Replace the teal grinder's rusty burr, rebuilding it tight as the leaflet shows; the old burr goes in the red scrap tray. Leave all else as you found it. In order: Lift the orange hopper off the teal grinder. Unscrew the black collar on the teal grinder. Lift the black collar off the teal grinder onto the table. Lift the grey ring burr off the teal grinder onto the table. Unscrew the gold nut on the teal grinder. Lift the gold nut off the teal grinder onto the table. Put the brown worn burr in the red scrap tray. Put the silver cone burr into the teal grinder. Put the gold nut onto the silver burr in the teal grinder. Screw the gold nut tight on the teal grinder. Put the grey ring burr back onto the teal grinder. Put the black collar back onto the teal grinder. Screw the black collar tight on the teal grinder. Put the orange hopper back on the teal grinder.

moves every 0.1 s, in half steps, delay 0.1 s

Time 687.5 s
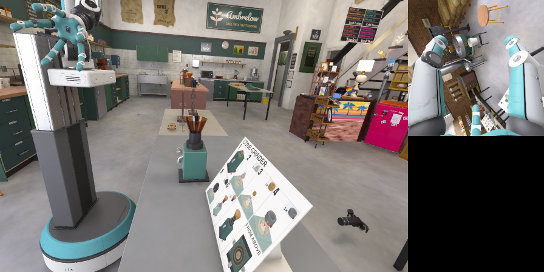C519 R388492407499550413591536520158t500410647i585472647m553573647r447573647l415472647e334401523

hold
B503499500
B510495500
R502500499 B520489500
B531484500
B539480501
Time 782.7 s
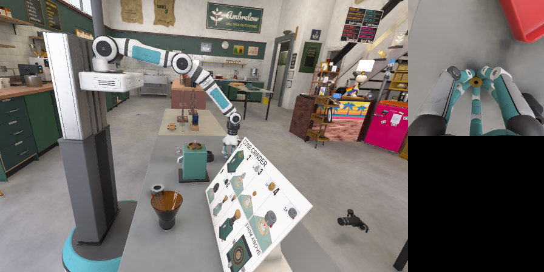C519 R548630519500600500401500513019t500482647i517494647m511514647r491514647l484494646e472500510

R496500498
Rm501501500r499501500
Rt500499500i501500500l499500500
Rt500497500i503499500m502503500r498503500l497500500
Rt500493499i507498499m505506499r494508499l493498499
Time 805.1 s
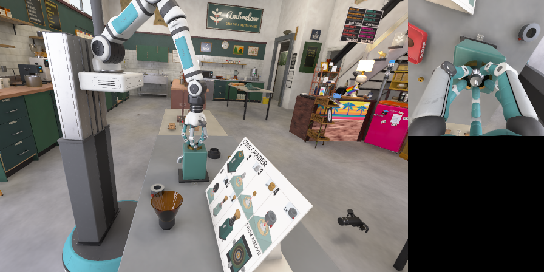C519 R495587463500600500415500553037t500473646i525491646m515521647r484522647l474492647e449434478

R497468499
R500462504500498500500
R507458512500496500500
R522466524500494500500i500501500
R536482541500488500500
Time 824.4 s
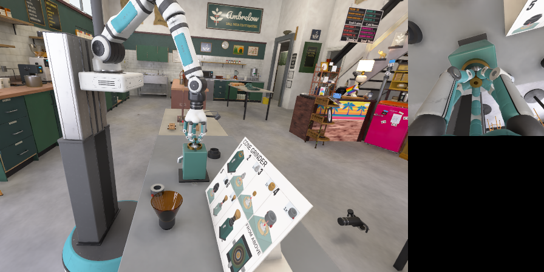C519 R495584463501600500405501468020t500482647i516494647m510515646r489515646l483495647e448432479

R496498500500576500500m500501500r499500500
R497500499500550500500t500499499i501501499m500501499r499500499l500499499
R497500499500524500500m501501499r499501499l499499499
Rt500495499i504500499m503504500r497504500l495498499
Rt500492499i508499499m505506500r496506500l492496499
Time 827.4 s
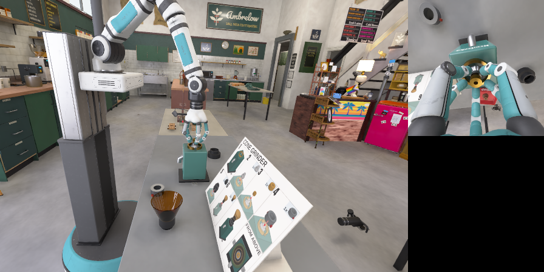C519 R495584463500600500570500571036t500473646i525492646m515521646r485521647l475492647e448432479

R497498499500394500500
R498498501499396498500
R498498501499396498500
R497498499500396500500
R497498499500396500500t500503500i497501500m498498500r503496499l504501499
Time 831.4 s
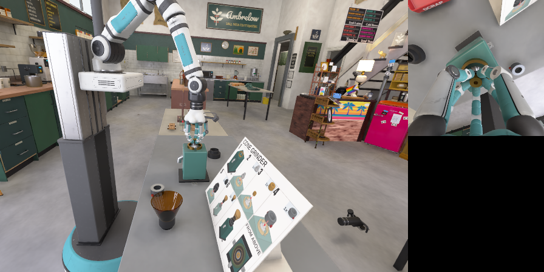C519 R495584463500600500400500495022t500481646i518493647m512514647r490516646l482496647e448432479

R497498499500530500500t500499499m500500499r499500499l499499499
Rt500496500i503500500m502503500r497503500l497498500
Rt500494501i507499500m504507500r496505501l493496500
hold
Rl496498500
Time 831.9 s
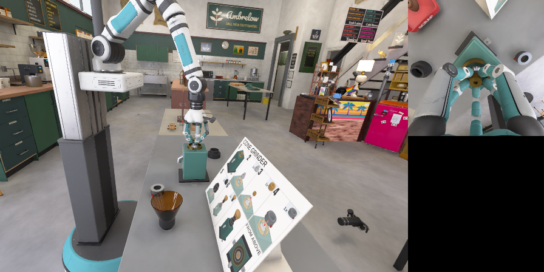C519 R495584463500600500400500508033t500475646i523492646m514519646r486520647l476493646e448432479

R498498501500490500500i502500500
R498498501500468500500
R499500498500442500500
R499500498500418500500
R497498499500402500500
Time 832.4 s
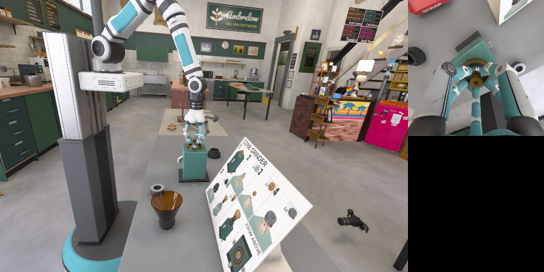C519 R495584463500600500405500467036t500474646i525492646m516521646r485521647l475492646e448432479

R497498499500396500500
R497498499500396500500
R498498501500396500500
R498498501500396500500
R497498499500396500500
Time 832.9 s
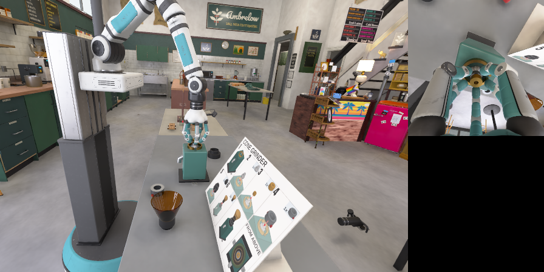C519 R495584463500600500475500403036t500474646i525492646m516521646r485521647l475492646e448432479

R497498499500396500500
R499498498500396500500
R499500498500396500500
R497500499500396500500
R498498501500396500500
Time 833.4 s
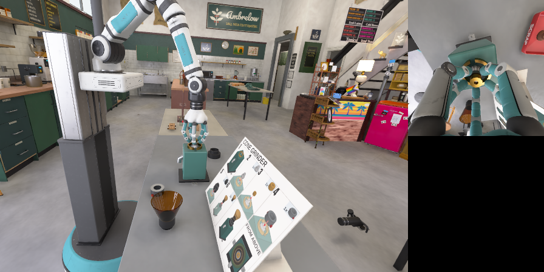C519 R495584463500600500566500425036t500474646i525492646m516521646r485521647l475492646e448432479

R498498501500396500500
R497498499500396500500
R497498499500396500500
R499498498500396500500
R500498500500396500500
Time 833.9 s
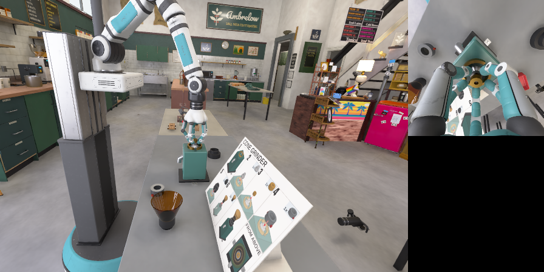C519 R495584463500600500599500514036t500474646i525492646m516521646r485521647l475492646e448432479

R498498501498396501500
R497498499498394501500
R497498499500394500500
R497500499500396500500
R497500499500396500500
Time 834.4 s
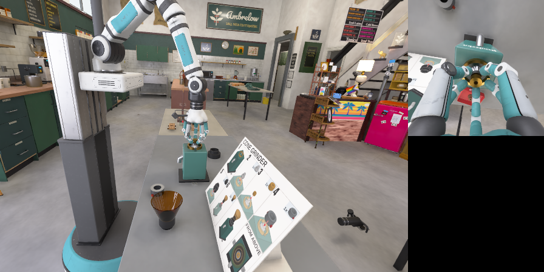C519 R495584463500600499543501590036t500474646i525492646m516521646r485521647l475492646e448432479

R498498501500396500500
R498498501500396500500
R497498499500396500500t500502500i499501500m499499500r502497499l502500500
R497498499500396500500t500504500i496501500m498497500r503495499l504501500
R499498498500400500500l504501500
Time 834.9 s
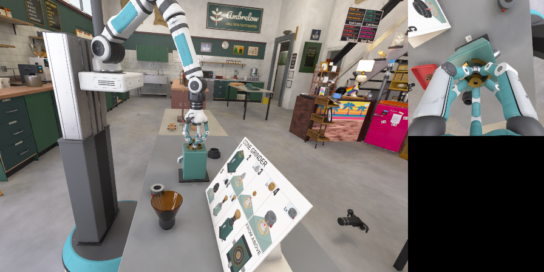C519 R494584463500600500448500586032t500476646i524492646m515520646r486519646l476492646e448432479

R500498500500418500500t500504500i496501500m497497500r503496500l505501500
R497498499502448499500t500504500i496501500m497497500r502497500l505501500
R497498499502496499500t500504500i496502500m497497500r502497500l505501500
R497498499500540500500t500504500i496502500m498497500r503496500l505502500
R497500499500574500500t500499500i496502500m498496500r500501500l505502500
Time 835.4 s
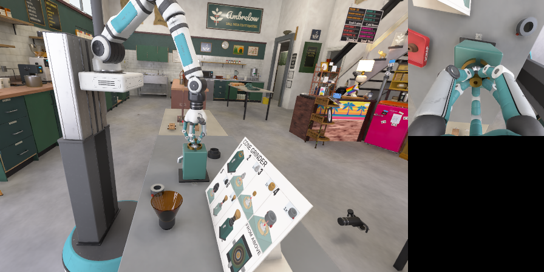C519 R495584463500600500427500569022t500481647i519494647m511516646r489515647l482494647e448432479

R497500499500596500500i500501500m498496501l500500499
R497500499500604500500t500501499i498501499m499500500r501498499l503500499
R497500499500604500500t500507498i492502496m496495496r506491496l510502495
R499498498500604500500t500512495i486504492m492489491r510486492l517504491
R497498499500604500500t500514493i482505489m489486489r512484489l521505488
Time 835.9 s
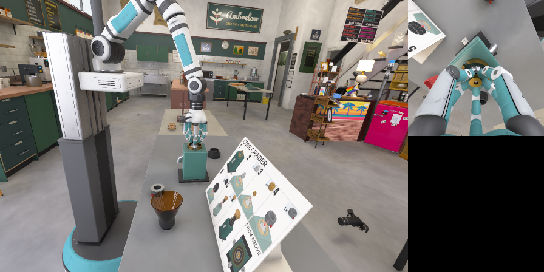C519 R495584463500600500513500599019t500482646i517495646m511514646r490514647l482496647e448432479

R497498499500604500500r511484489
R497498499500606500500i483505490
R497498499500606500500l520503489
R497498499500604500500
R497498499500604500500
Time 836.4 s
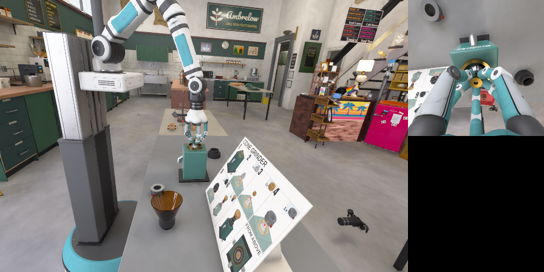C519 R495584463500600499590500543018t500483646i517496646m511513646r491514646l483497647e448432479

R497498499500604500500
R497498499502604499500
R497498499502604499500m489488491l520502489
R497498499500604500500
R497498499500604500500
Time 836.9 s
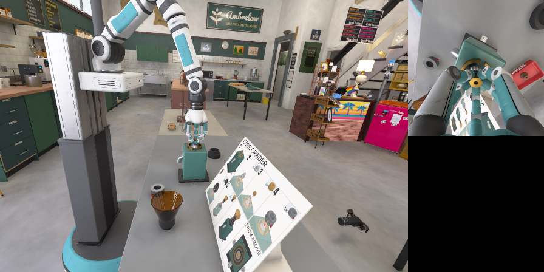C519 R495585463500600500586500449018t500483646i517496646m511513646r491514646l483497647e448432479

R497498499500604500500
R497498499502606499500
R497498499502606499500
R498498501500604500500
R498498501500604500500m488489491r511485489
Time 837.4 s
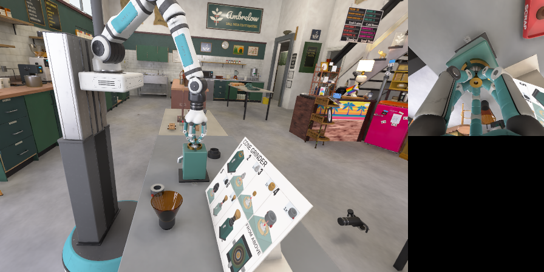C519 R495585463499600500505500400018t500483646i517496646m511513646r491514646l483497647e448432479

R498498501500604500500
R497498499500604500500
R497498499499604498500
R498498501499604498500t500510494i486503492m491491493r509488491l516502491
R498498501500604500500t500504498i495501498m496497498r504495497l506501497
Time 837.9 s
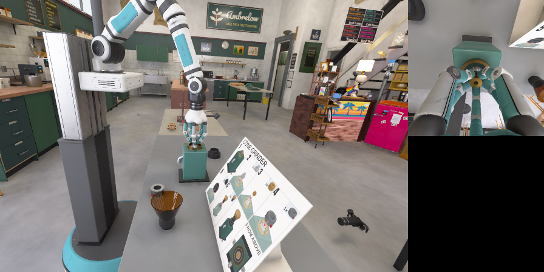C519 R495585463500600500420500441018t500483646i517496646m511513646r491514646l483497647e448432479

R497498499500604500500t500499500i501500500m500501500r499500500l499500500
R497498499500588500500
R498498501500566500500t500499500m500501500r500501500
R498498501500538500500i501500500m500501500r500501500l500499500
R497498499500514500500t500498499i502499499m501502499r499502499l498499499
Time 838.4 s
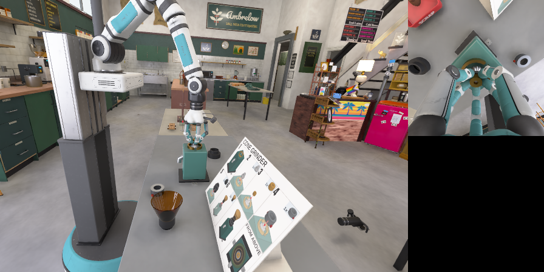C519 R495584463500600500400500507022t500480647i519495646m512515647r490515647l481497647e448432479

Rt500493499i506498499m503505499r495506499l493496499
Rt500492500i506497500m504506500r495505500l493496499
Rt500495501i504498501m502504501l495497500
R500498500500496500500t500499501m501502501l498498501
R500498500500478500500
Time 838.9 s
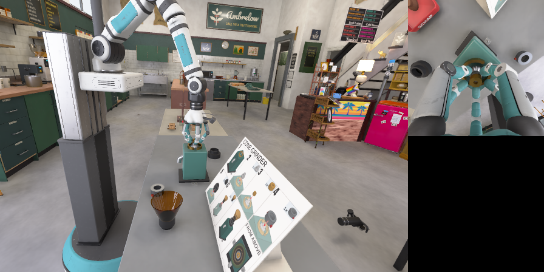C519 R495584463500600500400500507036t500473647i524492646m515521646r485520646l475493646e448432479

R497500499500454500500
R497500499500426500500l501500500
R497498499500406500500
R498498501499398498500
R498498501500396500500
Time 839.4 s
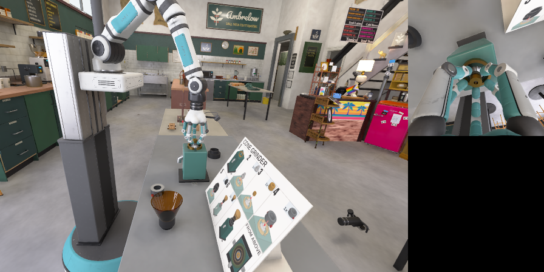C519 R495585463500600500420500440035t500474647i524492647m515521647r485520646l475492647e448432479

R497498499500396500500
R499498498502396499500
R499498498500396500500
R497498499500396500500
R498500501500396500500
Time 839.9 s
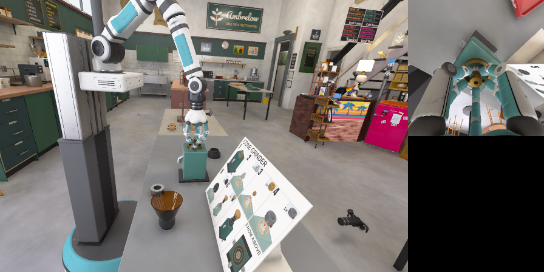C519 R495584463500600500506500400035t500474647i524492647m515521647r485520646l475492647e448432479

R497498499500396500500
R497498499500394500500
R497498499500396500500
R498498501500396500500
R500498500500396500500
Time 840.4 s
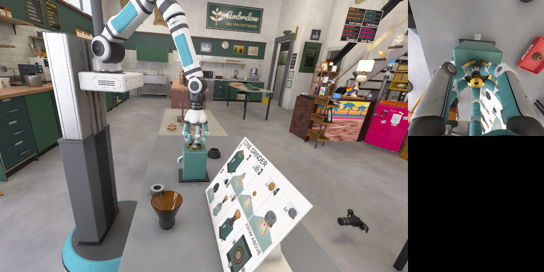C519 R494584463500600500586500450035t500474647i524492647m515521647r485520646l475492647e448432479

R499498498500396500500
R497500499500396500500
R497500499500396500500
R498498501500396500500
R498498501500396500500
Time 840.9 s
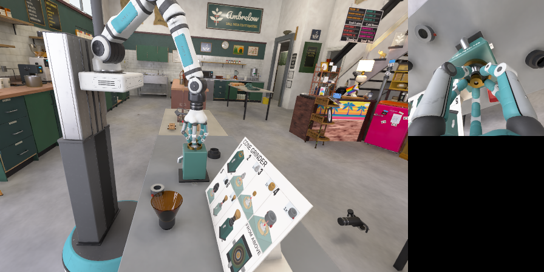C519 R495585463500600500590500544035t500474647i524492647m515521647r485520646l475492647e448432479

R497498499500396500500
R497498499500396500500
R497498499500396500500
R498498501499396498500
R500498500499396498500
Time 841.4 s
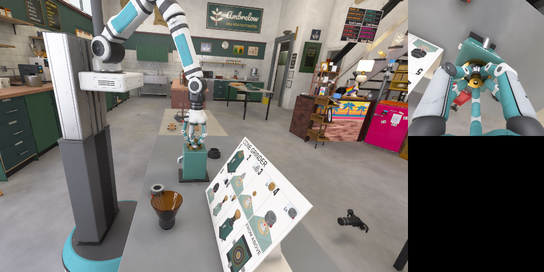C519 R495585463500600500513500599035t500474647i524492647m515521647r485520646l475492647e448432479

R499498498500396500500t500502500i499500500m499500500l502500500
R497500499500396500500t500505500i496501500m497497500r503497500l505501500
R497500499500396500500t500505500i495501500m497496500r503496500l505502500
R497498499500410500500t500506500i495501500m497496500l505502500
R497498499500432500500t500506500i495502500m497496500r503496500l506502500
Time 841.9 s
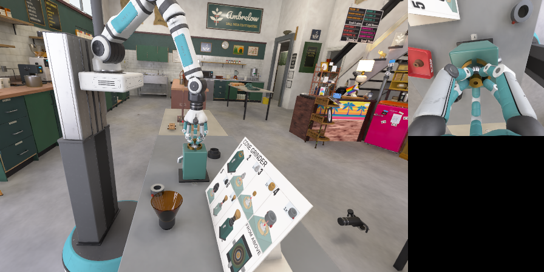C519 R495585463500600500427500569027t500479647i520493647m513518647r487517647l480493647e448432479

R497498499500474500500t500505500i495502500m497496500r503496500l506502500
R498498501500520500500t500501499i495502500m497496500r503496500l501500499
R498498501500560500500t500500499i499500500m497496500r500499500
R497500499500588500500t500506497i494502496m497496497r503496497l508502496
R497500499500602500500t500511495i488504492m493491493r506490493l515504493
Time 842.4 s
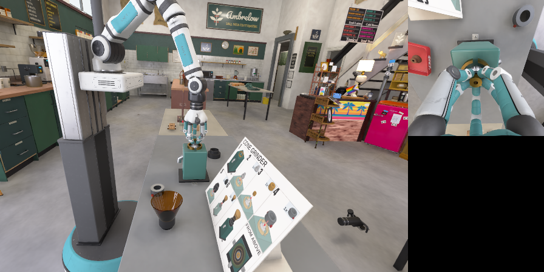C519 R494585463500600500448500585020t500481647i517494647m511514647r489515647l481494647e448432479

R498498501500604500500t500515493i482506489m489487489r510485490l521506489
R498498501500604500500m488486489r510485489l521505488
R497498499500604500500t500514493i482505490r510485490
R497498499500604500500l520504489
R497498499500604500500
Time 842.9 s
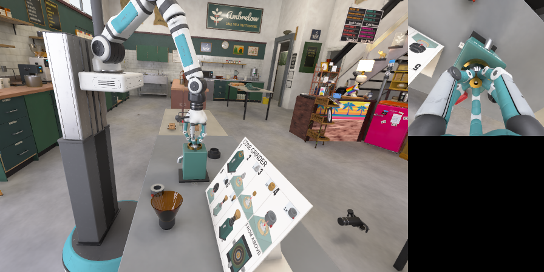C519 R495585463500600500542500591018t500484647i516496646m510513646r490514646l483495647e448432479

R498498501500604500500
R498498501500604500500
R497498499500604500500
R497498499500604500500
R497498499500604500500
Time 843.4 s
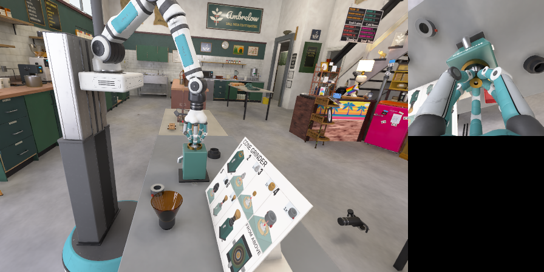C519 R495585463499600499599501515018t500484647i516496646m510514646r490514646l483495647e448433479

R497498499502604499500i482503490m487487489
R497498499502604499500
R497498499500604500500
R497498499500604500500
R497498499500604500500
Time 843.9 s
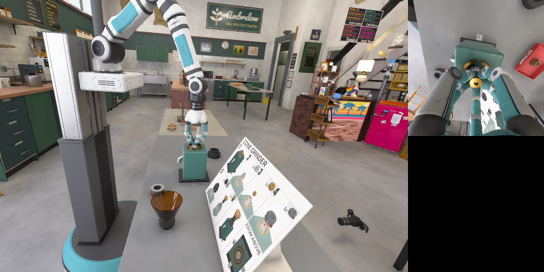C519 R495585463499600500568501427018t500484647i516496646m510514646r490514646l483495647e448433479

R497498499500604500500
R497498499500604500500
R497498499499604498500
R497498499499604498500
R497498499500604500500
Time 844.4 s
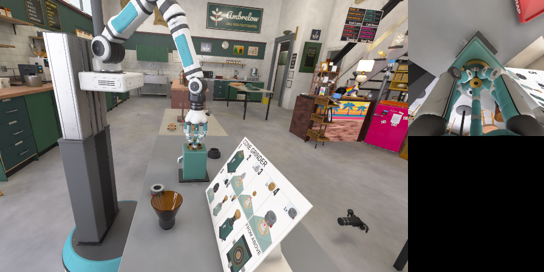C519 R495585463500600500477500403018t500483647i516495646m511513646r491515646l483496647e448433479

R497498499500602500500t500511494i485503492m488490492r506487493l517501492
R497498499500588500500i486504492m486492492
R497498499500568500500t500512493i485506491m484491490r504485492l518500491
R497498499500540500500t500514492i484508490m481490489r504482490l519502490
R496498500500516500500i486510491r503481490l520500489
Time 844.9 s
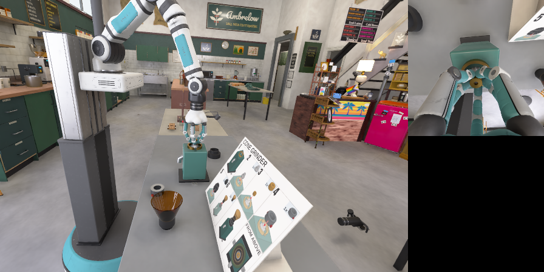C519 R495585463500600501420500441018t500483647i514491646m510513646r494516646l483496647e448433479

Ri486512490m485488489r501481490
Ri487513490r500480490l520499489
hold
R497498499500514500500i487514490r499479490l521498489
R497498499500534500500
R496498500500544500500i488516490m487488490r498478490l521497489
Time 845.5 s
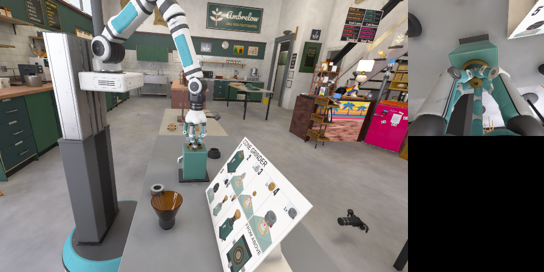C519 R495585463500600501415500448017t500483647i514491646m510513646r494516646l483496647e448433478

R497498502500546500500
R498498501500534500500i489518490
hold
Ri489519490m485489490l521495489
hold
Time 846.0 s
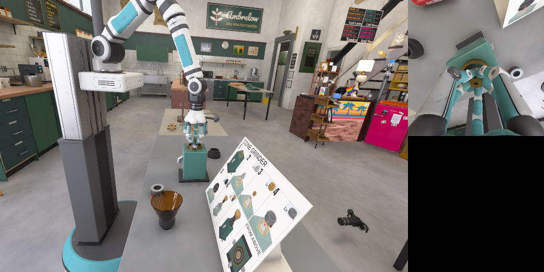C519 R495585463500600501404500472017t500483647i514491646m511513646r494516646l483496647e448433478

R498498501498504501500
R498498501498518501500
R497498499500534500500t501515492i488518490m485490490l522494489
R497498499500546500500
R497498502500548500500
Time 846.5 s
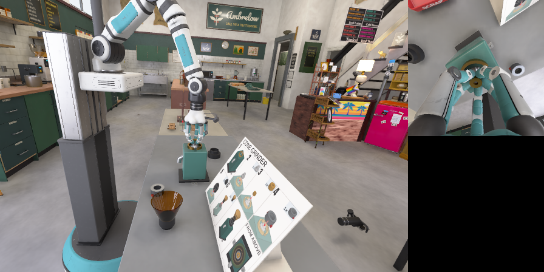C519 R495585463500600500401500488017t500483647i514492646m511512646r495516646l483496647e448433479

R497498502499536498500
hold
R498498501500506500500t501514492m482491490l523494487
R497498502t501514492i488509491m484492490l517508489
R498498501500500500500t501514492i488505492l516511489
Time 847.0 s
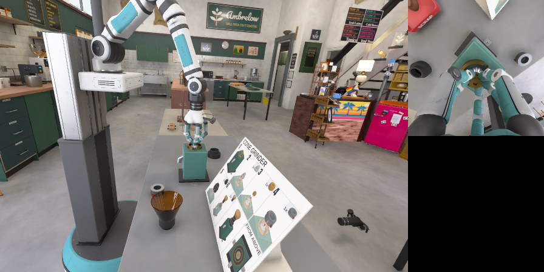C519 R495585463500600500400500507017t500483647i516501645m510512645r495517646l487487646e448433479

Rt501515492i488504493m485491491l516513490
Rt501514492i488503493m486490491l515514490
Rt501514492i488502493l515515490
Rt501514492l515516489
R498498504500502500500t501507496i494501497m493495496r500488495l508507495
R496498505500504500500t500500501i500501500m499500500r500499500l500499500
R496496505500506500500t500499500i501500500m500501500r499500500
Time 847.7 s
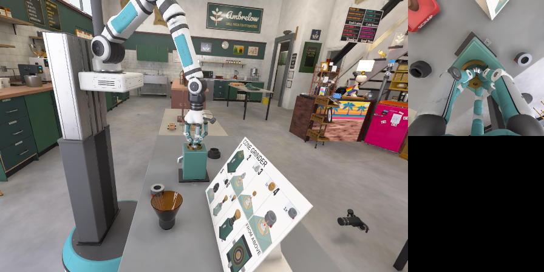C519 R495585463500600500400500508019t500483647i516500646m511513646r496518646l486488647e448432479

Rr498500500l499500500
Rt500500499i500500499m499501499r498500500
Rt500500499i500500499m499501499r498501500l499500500
Rt500495499i503499499m502504499r496504500l495499500
Rt500492499i507495500m504508500r492504500l491501500
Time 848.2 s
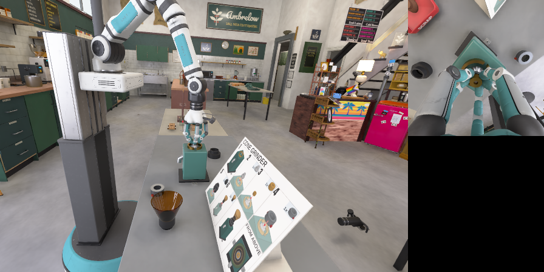C519 R495585463500600500400500510024t500480647i519499646m512515646r493520646l484487647e448432479

Ri508493500m505508500r493502500l491503499
Rt500497500i505494501m502504501r494500501l494504500
R499496498i501497501
R499490498
R497476499l499501500
